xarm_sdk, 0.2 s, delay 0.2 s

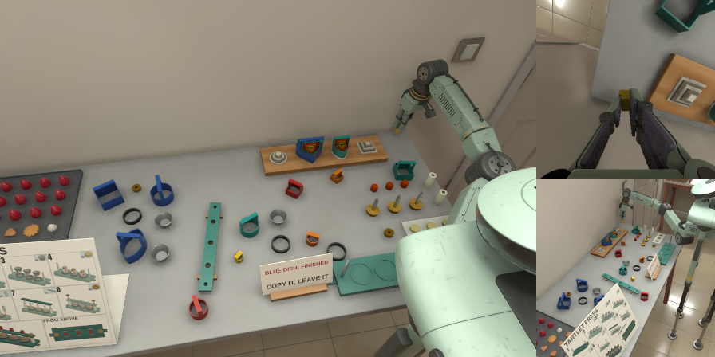R 856 -214 96, 14 5 -99, -33 94 0, 12. Base. Camera -61 455 969, 64 -12 -76, -17 -99 1
arm.set_servo_cartesian([855.6, -214.4, 96.3, -179.9, 8.6, -160.4])
arm.set_gripper_position(84)
base.move(0.0, 0.0, 0.0)

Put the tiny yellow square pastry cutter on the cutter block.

arm.set_servo_cartesian([848.6, -180.6, 100.5, -179.9, 8.5, -142.5])
arm.set_gripper_position(69)
base.move(0.0, 0.2, 0.0)
